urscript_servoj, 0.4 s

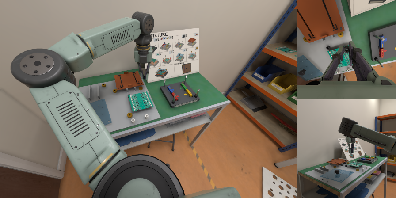R joints -39 113 85 92 67 94 -43, 737 -90 134, 0 0 -100, -19 -98 0, 14. Torso joints 556. Base. Camera 233 -15 503, 66 -13 -74, -19 -98 0
servoj([-0.6890, 1.9751, 1.4756, 1.6059, 1.1626, 1.6464, -0.7564])
rq_move(225)
set_torso([0.556])
set_base([0.000, 0.000, 0.0000])

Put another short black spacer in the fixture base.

servoj([-0.3947, 1.9647, 1.5256, 1.4518, 1.1834, 1.6542, -0.7095])
rq_move(255)
